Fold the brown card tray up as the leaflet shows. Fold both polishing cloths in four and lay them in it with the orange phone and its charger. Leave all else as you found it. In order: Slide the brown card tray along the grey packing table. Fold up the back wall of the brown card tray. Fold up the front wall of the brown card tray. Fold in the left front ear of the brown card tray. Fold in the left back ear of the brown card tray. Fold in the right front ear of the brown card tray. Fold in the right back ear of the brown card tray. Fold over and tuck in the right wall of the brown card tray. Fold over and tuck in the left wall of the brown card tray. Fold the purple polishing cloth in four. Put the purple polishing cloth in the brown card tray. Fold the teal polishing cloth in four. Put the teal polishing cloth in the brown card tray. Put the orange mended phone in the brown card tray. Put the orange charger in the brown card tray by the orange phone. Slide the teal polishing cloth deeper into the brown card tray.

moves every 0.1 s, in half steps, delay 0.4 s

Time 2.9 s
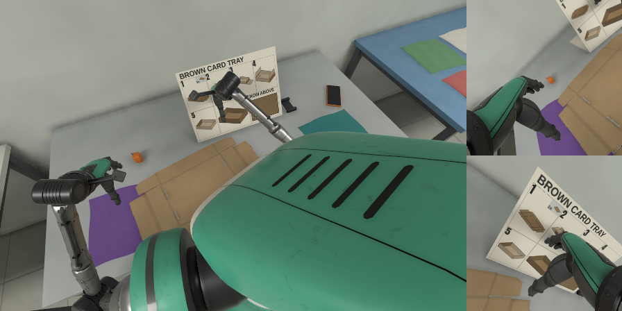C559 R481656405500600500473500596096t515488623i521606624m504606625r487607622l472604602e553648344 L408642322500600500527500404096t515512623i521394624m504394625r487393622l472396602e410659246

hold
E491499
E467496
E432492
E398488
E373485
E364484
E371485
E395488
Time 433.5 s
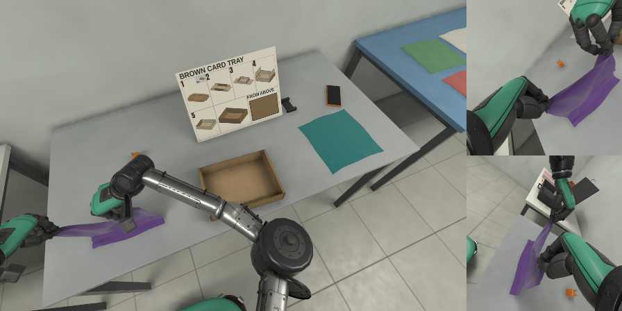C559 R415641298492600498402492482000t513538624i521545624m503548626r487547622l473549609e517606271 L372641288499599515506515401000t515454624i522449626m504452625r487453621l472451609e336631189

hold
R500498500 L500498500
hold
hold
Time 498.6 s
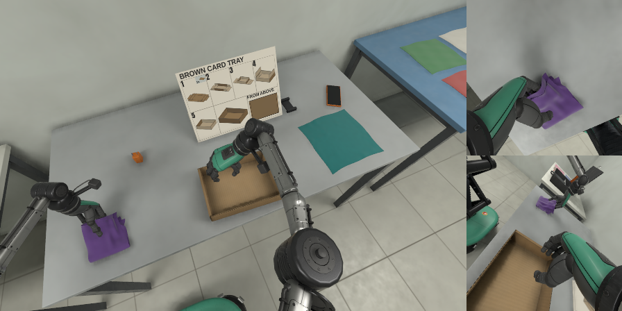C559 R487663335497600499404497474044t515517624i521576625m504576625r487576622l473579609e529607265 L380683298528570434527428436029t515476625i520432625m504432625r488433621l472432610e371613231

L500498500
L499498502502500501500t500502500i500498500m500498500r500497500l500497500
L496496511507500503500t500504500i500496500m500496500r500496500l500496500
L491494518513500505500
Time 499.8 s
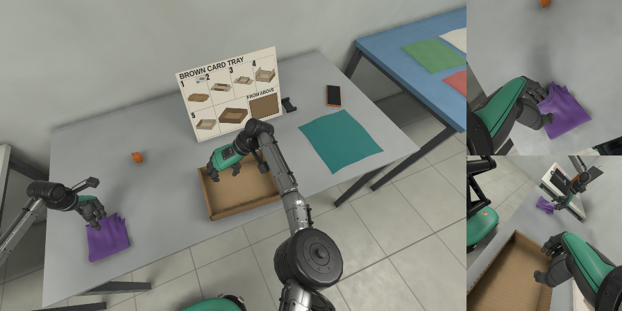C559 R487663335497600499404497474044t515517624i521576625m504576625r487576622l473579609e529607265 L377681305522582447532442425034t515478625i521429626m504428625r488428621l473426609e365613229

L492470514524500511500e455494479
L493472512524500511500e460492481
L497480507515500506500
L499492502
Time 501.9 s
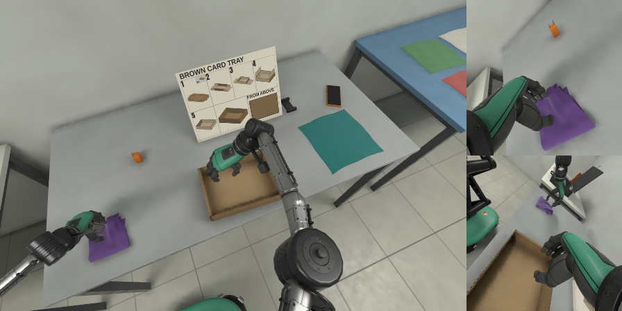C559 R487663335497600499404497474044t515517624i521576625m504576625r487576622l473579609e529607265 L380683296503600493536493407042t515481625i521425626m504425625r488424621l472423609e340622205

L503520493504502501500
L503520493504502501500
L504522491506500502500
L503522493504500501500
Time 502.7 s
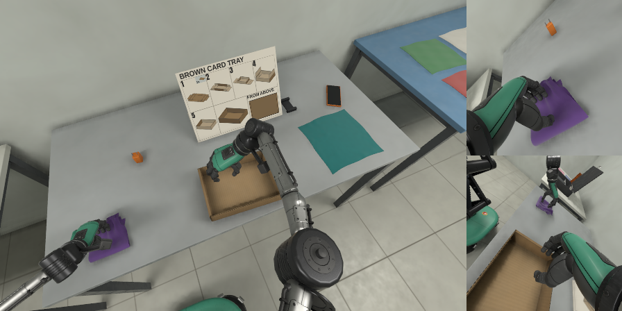C559 R487663335497600499404497474044t515517624i521576625m504576625r487576622l473579609e529607265 L382691292500600500536500407042t515481625i521425626m504425625r488424621l472423609e339625202

L506504479i500501499
L507504475
L508504473
L511504472t501502500
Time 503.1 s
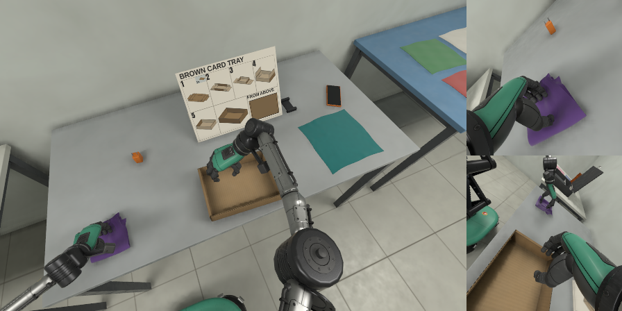C559 R487663335497600499404497474044t515517624i521576625m504576625r487576622l473579609e529607265 L382693291499600502535502406042t515481624i521424626m504424625r488424621l472423609e339626201

L512504468
L511504466e492498486
L510502467t500503500e492496488
L510502467i499500501
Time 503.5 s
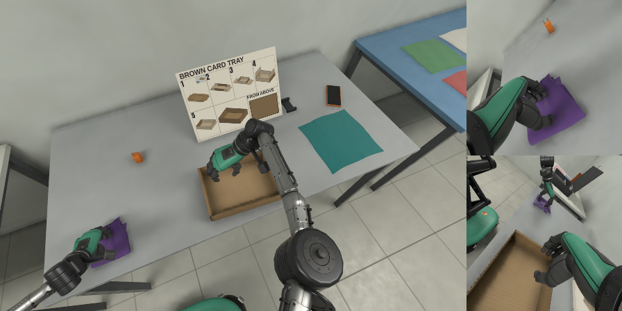C559 R487663335497600499404497474044t515517624i521576625m504576625r487576622l473579609e529607265 L384693286499600502535502406041t515480624i521425625m504424625r488424621l472423609e338626198

L513504466
L513502466
L512502468
L509502469i501500500m500501500
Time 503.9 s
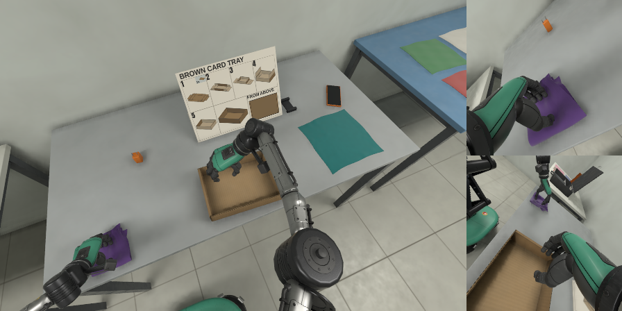C559 R487663335497600499404497474044t515517624i521576625m504576625r487576622l473579609e529607265 L386693280499600502535502406042t515482624i521425625m504424625r488424621l472423609e336626196

L508504473
L510504474t500501501i501500499
L508502478
L505502481
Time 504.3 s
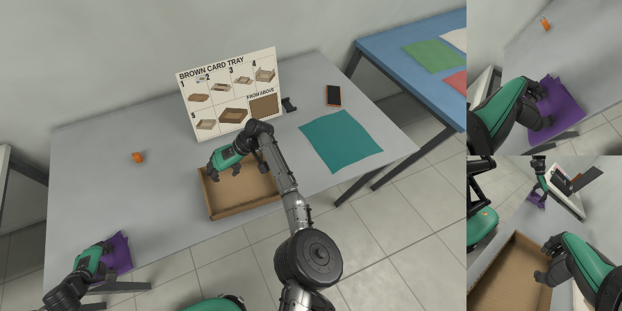C559 R487663335497600499404497474044t515517624i521576625m504576625r487576622l473579609e529607265 L389693273499600502535502406043t515482624i521425626m504425625r488424621l472423609e335627193

L502504488m500499500
hold
L501502498
Lt500500499
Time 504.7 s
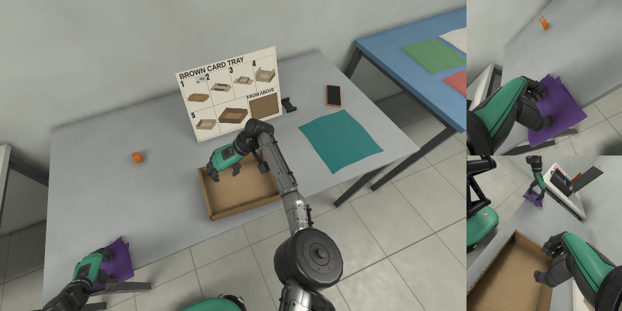C559 R487663335497600499404497474044t515517624i521576625m504576625r487576622l473579609e529607265 L390693269499600502535502406043t515483625i521425625m504425625r488424621l472423609e335628191

L501500498t500503499i499497500m500497500r500497500l500497500
L501492496502500501500t500505500i499495501m500495501r500496500l500496500
L501484496506500502500m500495500l500496500
L500478496507500503500t500501500
L500476494507500503500i500501500m500500499
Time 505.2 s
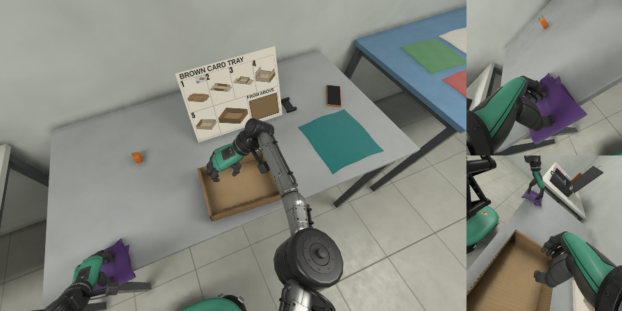C559 R487663335497600499404497474044t515517624i521576625m504576625r487576622l473579609e529607265 L391693268499600502535502406044t515483624i521424625m504424625r488424621l472422609e335628191

L502476494507500503500m500501500e493490497
L502478494509500504500t500503500i500498499m500498500r500496500l500497500
L504486489517500506500t500505500i500495499m500496500r500495500l500495500
L509494482522500508500i500495500m500496500r500495500
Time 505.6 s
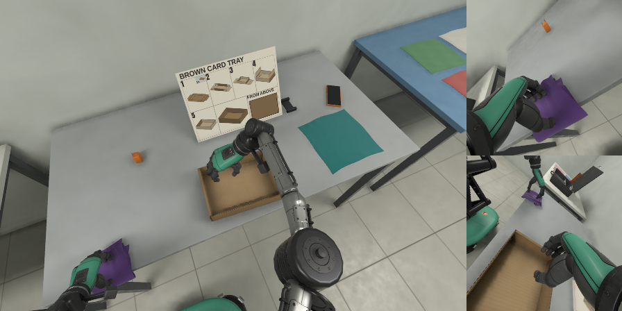C559 R487663335497600499404497474044t515517624i521576625m504576625r487576622l473579609e529607265 L391689267498600506535507407052t515486624i521420626m504419625r488421621l472418610e334627189

L513498477526500510500
L513498477528500511500
L511500476528500511500
L511500476528500511500
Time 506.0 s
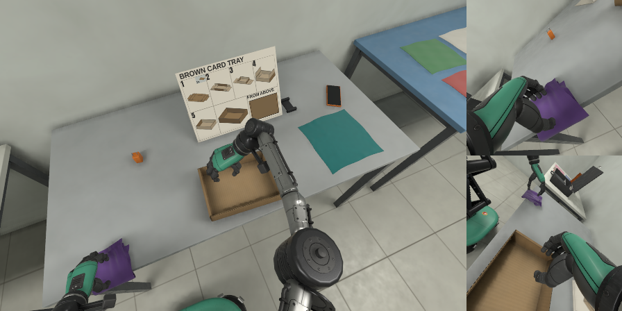C559 R487663335497600499404497474044t515517624i521576625m504576625r487576622l473579609e529607265 L391686266493598517535518408058t515490624i521416625m504417625r488416621l472413610e333627187

L510500478528500511500e508518490
L512502479526500510500t500502500i500498500m500498500r500498500l500498500e511518493
L509510482526500510500e513518494
L506518485524500509500
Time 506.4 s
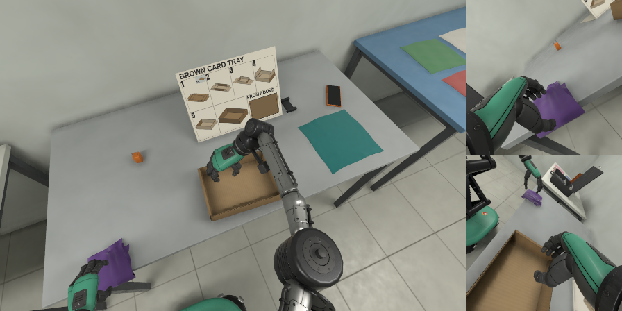C559 R487663335497600499404497474044t515517624i521576625m504576625r487576622l473579609e529607265 L393686262486592536532538414060t515490624i521415626m504416625r488415621l472413610e335631183

L502522488522500508500
L504524489522500508500
L504522489522500508500
L502524488521500508500
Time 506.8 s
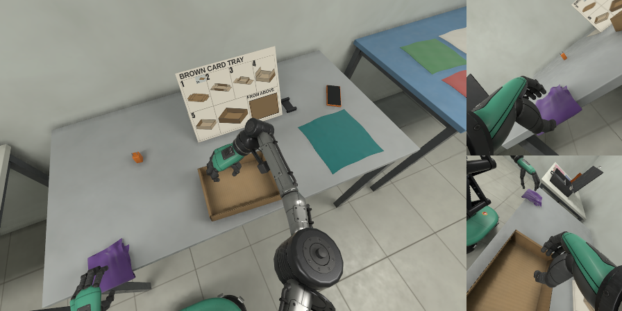C559 R487663335497600499404497474044t515517624i521576625m504576625r487576622l473579609e529607265 L395687259480583552529556422063t515492624i521414626m504414625r488413621l472411609e337635182

L501520496515500506500
L497520503
L496516509
L496516509
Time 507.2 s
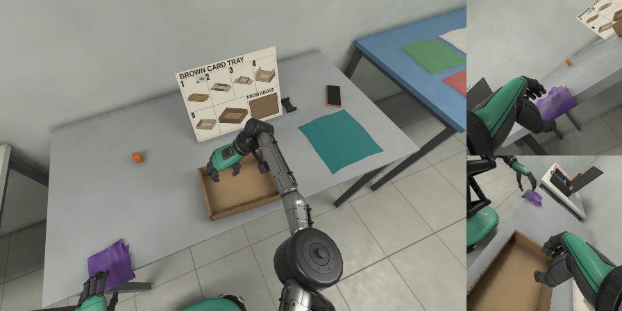C559 R487663335497600499404497474044t515517624i521576625m504576625r487576622l473579609e529607265 L395691257476573564525569432064t515492624i521413626m504414625r488413621l472411609e341639181

L497516507
L497516507
L496510509
L495504513
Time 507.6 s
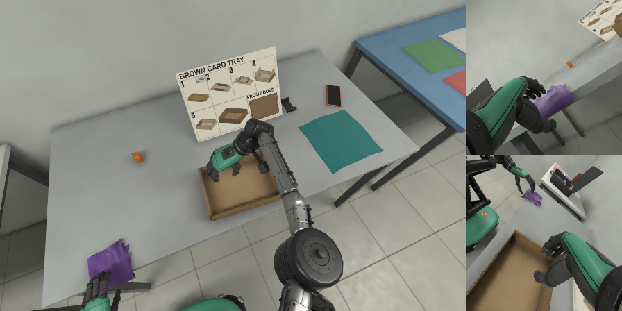C559 R487663335497600499404497474044t515517624i521576625m504576625r487576622l473579609e529607265 L395695258475570567525571434064t515492624i521413626m504414625r488413621l472411609e342641181

L494500515
L494498515
L495498513
L495498513e498496512
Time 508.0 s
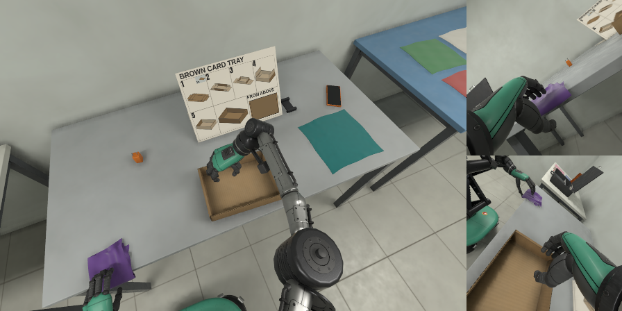C559 R487663335497600499404497474044t515517624i521576625m504576625r487576622l473579609e529607265 L394697261475570566525571434064t515492624i521413626m504414625r488413621l472411609e343641182

L494500515
L494500515
hold
hold
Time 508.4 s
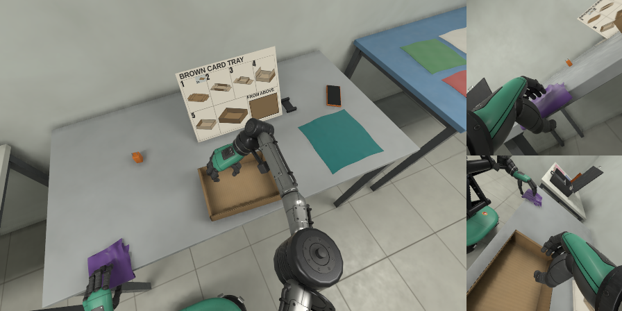C559 R487663335497600499404497474044t515517624i521576625m504576625r487576622l473579609e529607265 L393697264475570566525571434064t515492624i521413626m504414625r488413621l472411609e343641183

hold
L501498498t500494500i500505500m500505500r500506500l500504500
L501496496t500488500i500511500m500511500r500511500l500509500
L501496496t500488500i500511500m500512500r500512500l500510499
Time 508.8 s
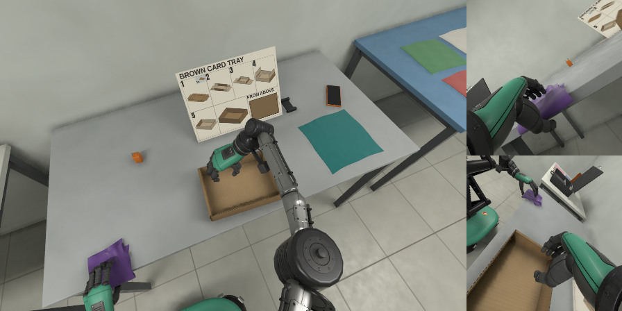C559 R487663335497600499404497474044t515517624i521576625m504576625r487576622l473579609e529607265 L392697265475571566525571434064t515492624i521413626m504414625r488413621l472411609e343641184

L501496496t500499500i501500500m501500500r500505500l500505499
L501498496t501494500i500503500m500501500r500505500l500505500
L502498494t501500500i500503500m500502500r500502500l500503500
L502496494t500496500i500506500r500502500
L502496494i500502500m500501500r500502500l500503500
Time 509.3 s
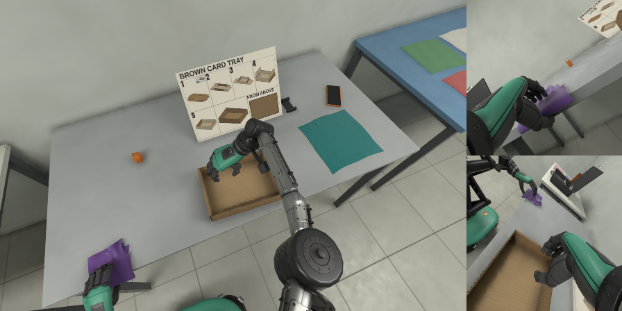C559 R487663335497600499404497474044t515517624i521576625m504576625r487576622l473579609e529607265 L393697264475571566525571434043t515482624i521423626m504424625r488425621l472422609e343640184

L501496496t500489498i500505499m500502499r500504500l500504500
L501496496t500499500i500501500m500502500r500500501l501500500
L501496496t500496499i500504499r500504500l500503500
L502498494t500501501i500502500r500503500l500503500
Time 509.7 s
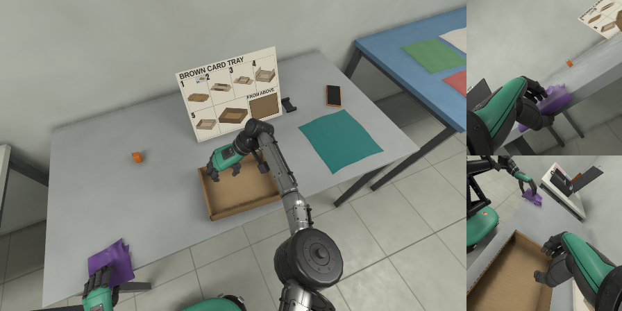C559 R487663335497600499404497474044t515517624i521576625m504576625r487576622l473579609e529607265 L393696263475571566525571434038t515480624i521427626m504426625r488427621l472425609e343640183

L502498494t500494500i500507500m500506500r500506500l500505500
L502498494t500498500i500508500m500511500r500505500l500505500
L502498494t500496500i500504500r500505500l500505500
L503498493t500497500i500504500m500505500r500504500l500504500
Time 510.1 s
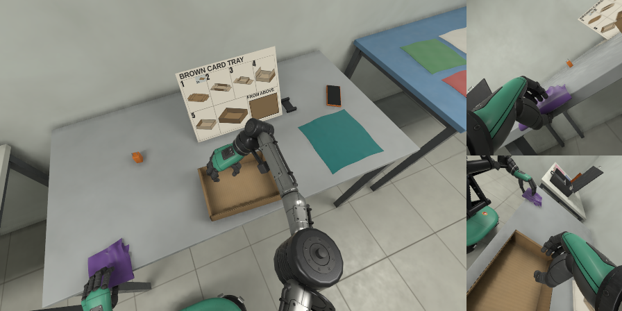C559 R487663335497600499404497474044t515517624i521576625m504576625r487576622l473579609e529607265 L393696263475571566525571434031t515475624i521430625m504428625r488431622l472429609e342640183

L503498493m500502500
L503498493t500497500
L502498494t500494498i500503499m500503499r500506500l500506500
L502498494t501486496i500507498m500505499
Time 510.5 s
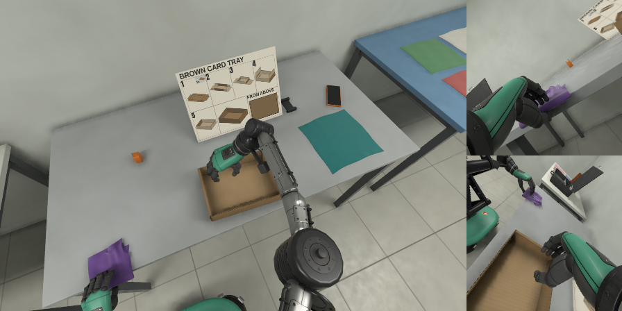C559 R487663335497600499404497474044t515517624i521576625m504576625r487576622l473579609e529607265 L394695261475571566525571434018t515470624i521437625m504438625r488437622l472435609e342641183

L502498494t502481494i500510497m500506498r500505500l500505500
L502500494
Lt501489496i499507498m500505499r500502500l500503500
L500502494t501490496r500502500
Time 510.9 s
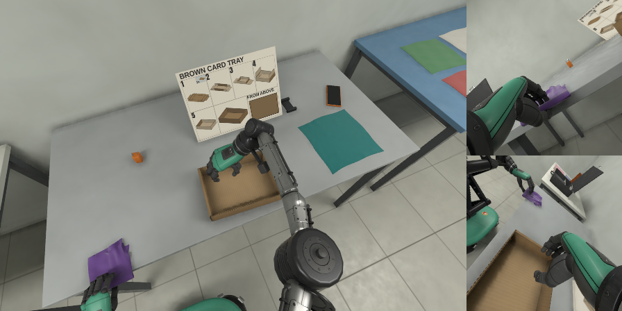C559 R487663335497600499404497474044t515517624i521576625m504576625r487576622l473579609e529607265 L394695260475571566525571434008t516464622i521441624m504441624r488442622l472440609e342641182

L500502494t501489495i499509497m500506498r500503500l500503500
L502502494i500510497
Lt501488495m501506498
L501502498r500501500
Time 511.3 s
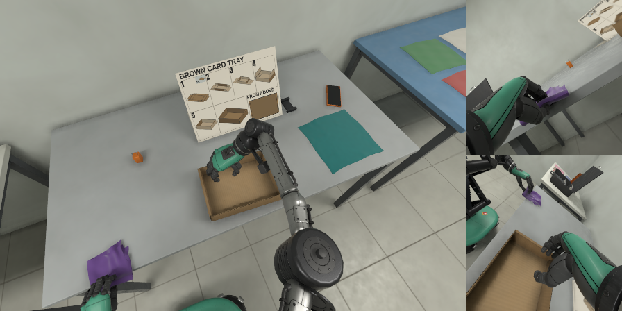C559 R487663335497600499404497474044t515517624i521576625m504576625r487576622l473579609e529607265 L395695259475570567525571434000t516458622i520443624m504443625r488445622l472444609e342641182

Lr500501500l501501500
Lt501487495i499510496m500505498
L499498502r500501500l500501500
L499492504498500499500l500501500
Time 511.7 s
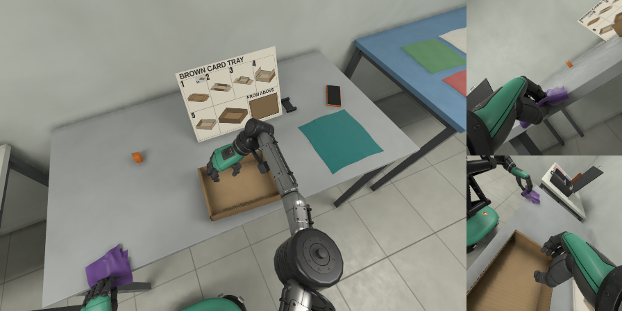C559 R487663335497600499404497474044t515517624i521576625m504576625r487576622l473579609e529607265 L395695258475570566525571434000t516458622i521444625m505444625r488448622l472445609e342641181

L498484506m500506498
L498480506498500499500r500501500
L498480506498500499500
L498478506499500497500t501486495l500501500e490488505
L498478506498500499500e489486507
L499480504496500499500
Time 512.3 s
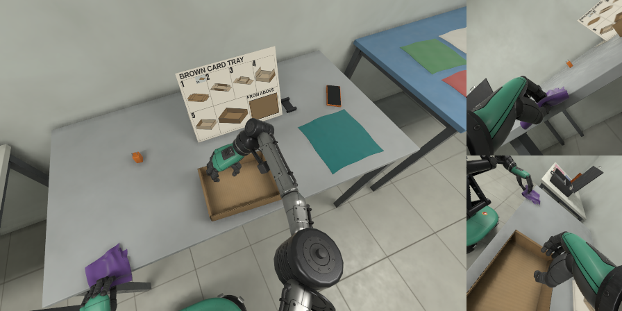C559 R487663335497600499404497474044t515517624i521576625m504576625r487576622l473579609e529607265 L395693259475571566525570433000t516458622i521444625m504445625r488448622l472447609e341640181

L496480505i500511496r500501500
L494476511496500499500i500512496m501506497
L492470516496500499500t501486494
L488468519494500498500l500501500
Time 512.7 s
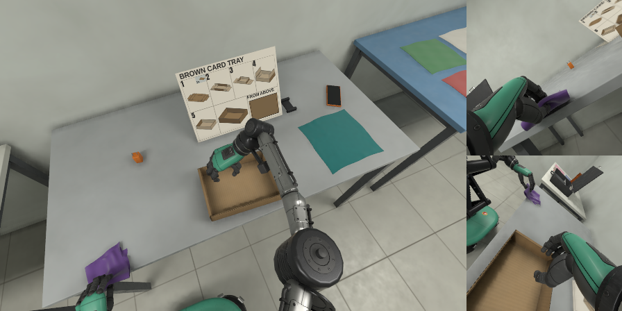C559 R487663335497600499404497474044t515517624i521576625m504576625r487576622l473579609e529607265 L394688260476573564525569432000t516458622i521443625m504445625r488449622l472447609e340638182

L486468520494500498500
L488468521494500498500
L490468520496502499500
L488468521496500499500
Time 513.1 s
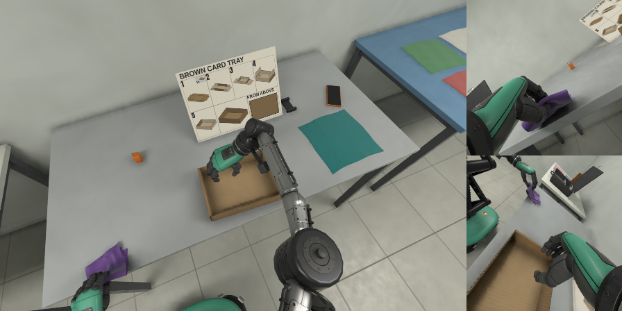C559 R487663335497600499404497474044t515517624i521576625m504576625r487576622l473579609e529607265 L393684262477574563526567430000t517458622i522443625m504445625r488450622l472448609e337635182

L488468519494500498500e486478510
L488468521494500498500
L488468519494502498500
L488468519494500498500
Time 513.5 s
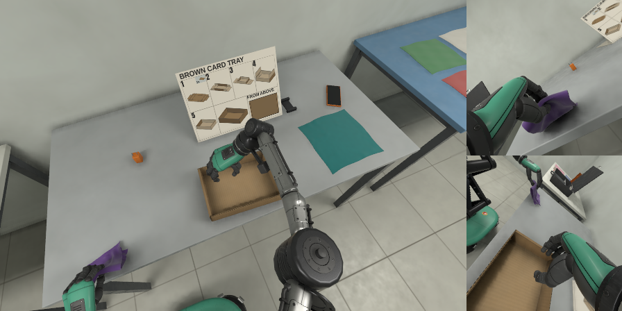C559 R487663335497600499404497474044t515517624i521576625m504576625r487576622l473579609e529607265 L391678267478577560527564428000t517458622i522443625m504445625r488450622l472449609e335632183

L488466521494500498500
L483468523494502498500
L476468529494502498500
L473468531494502498500
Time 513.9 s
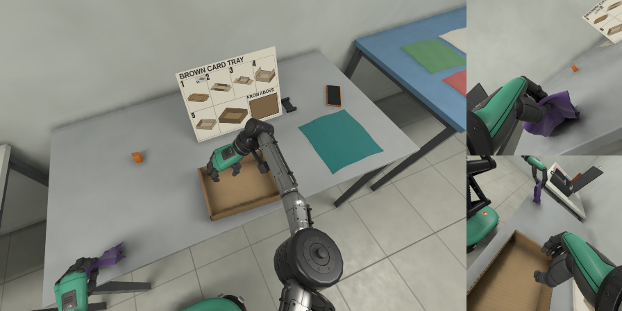C559 R487663335497600499404497474044t515517624i521576625m504576625r487576622l473579609e529607265 L388671271479580557528560425000t517458622i522443625m504445625r488450622l472449609e332627184

L475468531494502498500
L473468531494502498500e485468505
L473466532494502498500
L473466532494504498500
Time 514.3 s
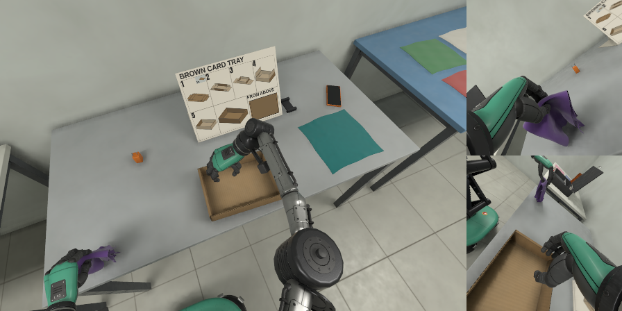C559 R487663335497600499404497474044t515517624i521576625m504576625r487576622l473579609e529607265 L385665276481582553528557422000t517458622i522443625m504445625r488450622l472449609e330623185

L473468531494504498500
L473468531494502498500
L475468531494502498500
L475466531494502498500
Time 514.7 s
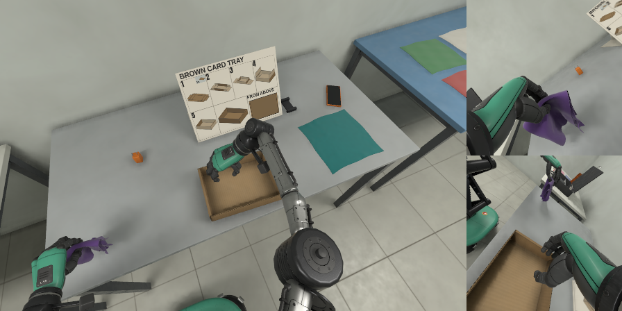C559 R487663335497600499404497474044t515517624i521576625m504576625r487576622l473579609e529607265 L379658282483585550527553420000t517458622i522443625m504445625r488450622l472449609e327617186

L474468529494502498500
L484478520496502499500
hold
hold
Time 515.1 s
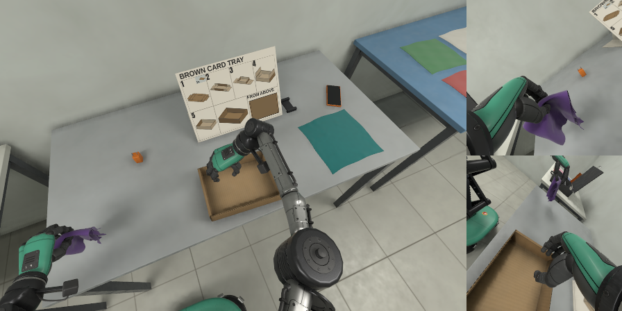C559 R487663335497600499404497474044t515517624i521576625m504576625r487576622l473579609e529607265 L374651289486587547527549417000t517458622i522443625m504445625r488450622l472449609e326613187

L501500498
hold
hold
hold
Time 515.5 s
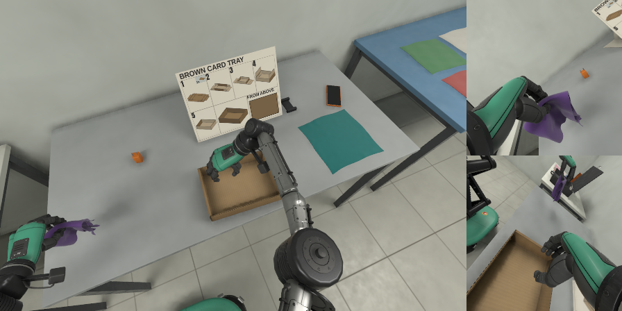C559 R487663335497600499404497474044t515517624i521576625m504576625r487576622l473579609e529607265 L372649292487588545526547416000t517458622i522443625m504445625r488450622l472449609e325611187

hold
hold
hold
hold
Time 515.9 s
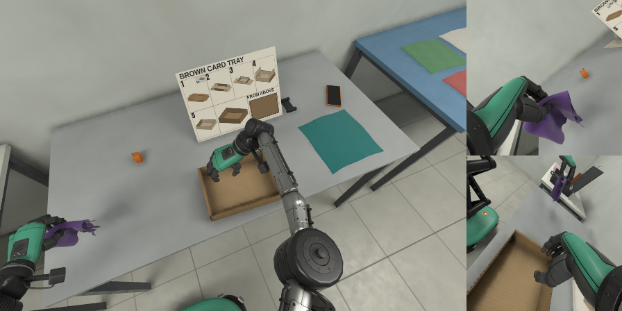C559 R487663335497600499404497474044t515517624i521576625m504576625r487576622l473579609e529607265 L372649292487588545526547416000t517458622i522443625m504445625r488450622l472449609e325611187

hold
hold
hold
hold
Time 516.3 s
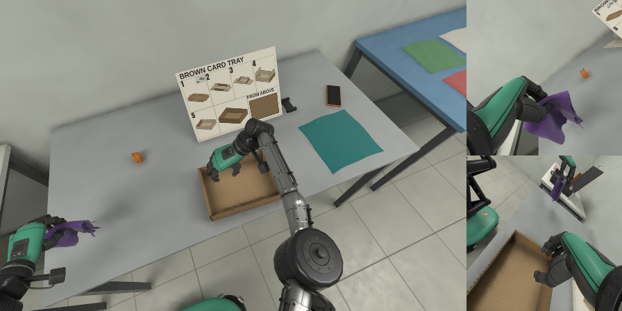C559 R487663335497600499404497474044t515517624i521576625m504576625r487576622l473579609e529607265 L372649292487588545526547416000t517458622i522443625m504445625r488450622l472449609e325611187

hold
hold
hold
hold
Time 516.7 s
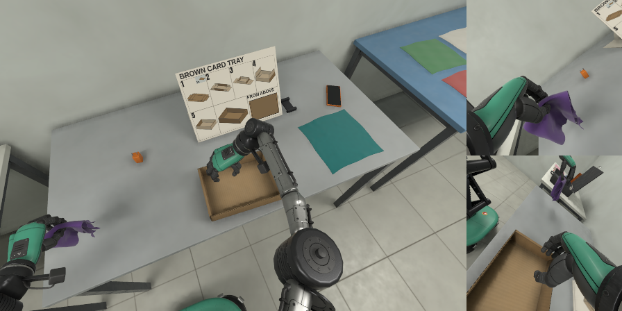C559 R487663335497600499404497474044t515517624i521576625m504576625r487576622l473579609e529607265 L372649292487588545526547416000t517458622i522443625m504445625r488450622l472449609e325611187

hold
L496492509492500499500
L493484519482500496500
L491476529477500493500
L492474531475500493500e506470536
L491474529477500493500
L493476523481500495500
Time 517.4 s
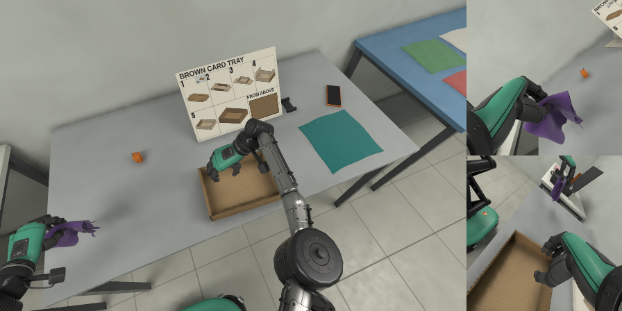C559 R487663335497600499404497474044t515517624i521576625m504576625r487576622l473579609e529607265 L371648293487590542527544414000t517458622i522443625m504445625r488450622l472449609e325610189

L497486514489500496500
hold
hold
L499498497500500500500
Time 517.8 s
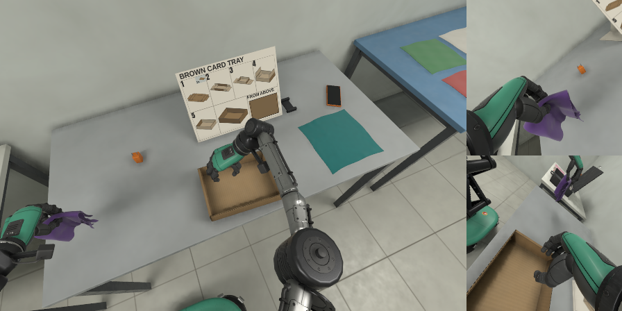C559 R487663335497600499404497474044t515517624i521576625m504576625r487576622l473579609e529607265 L370644298492596527528528408000t517458622i522443625m504446625r488450622l472449609e327605196

hold
L500498500
hold
B500499500
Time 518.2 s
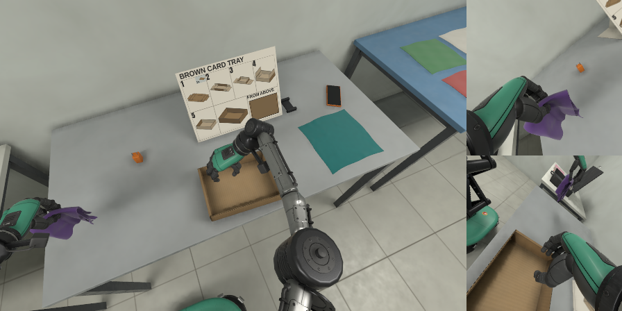C559 R487663335497600499404497474044t515517624i521576625m504576625r487576622l473579609e529607265 L370642299493597523529524407000t517458622i522443625m504446625r488450622l472449609e327604197

B500495500
B500489500
B500482500
B500476500
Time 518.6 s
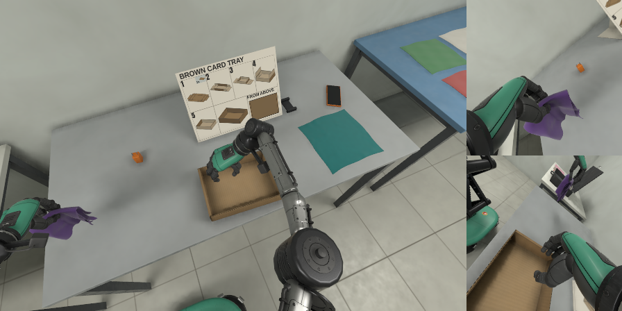C559 R487663335497600499404497474044t515517624i521576625m504576625r487576622l473579609e529607265 L370642299493597523529524407000t517458622i522443625m504446625r488450622l472449609e327604197

B500469501
B500463501
B500457501
B500452500
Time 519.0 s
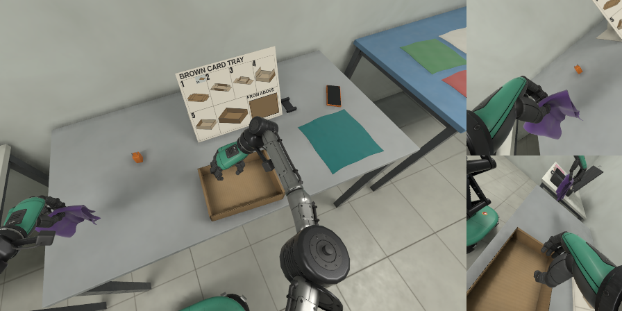C559 R493663337497600499404497474044t515517624i521576625m504576625r487576622l473579609e535607268 L375642301493597523529524407000t517458622i522443625m504446625r488450622l472449609e334604200

B500448501
B500444501
B500441501
B500438501
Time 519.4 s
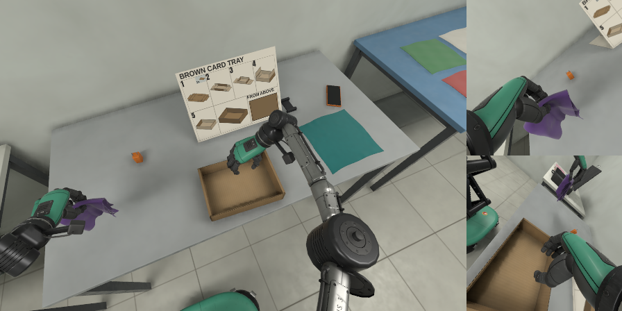C559 R508663343497600499404497473044t515517624i521576625m504576625r487576622l473579609e550607274 L391642307493597523529524407000t517458622i522443625m504446625r488450622l472449609e349604205

B500437501
B500436501
B500436501
B500436501
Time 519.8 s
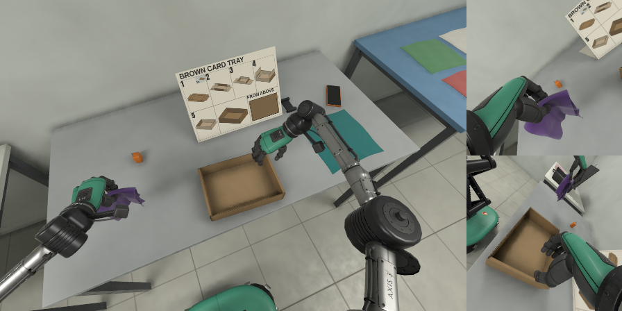C559 R530663352497600499404497473044t515517624i521576625m504576625r487576622l473579609e572607282 L413642315493597523529524407000t517458622i522443625m504446625r488450622l472449609e371604213

B500437501
B500440501
B500443501
B500446501
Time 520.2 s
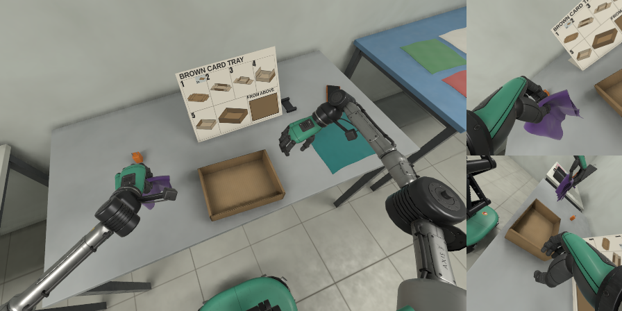C559 R554663361497600499404497473044t515517624i521576625m504576625r487576622l473579609e596607292 L437642324493597523530524408000t517458622i522443625m504446625r488450622l472449609e396604222

B500450501
B500455500
B500461500
B500466501
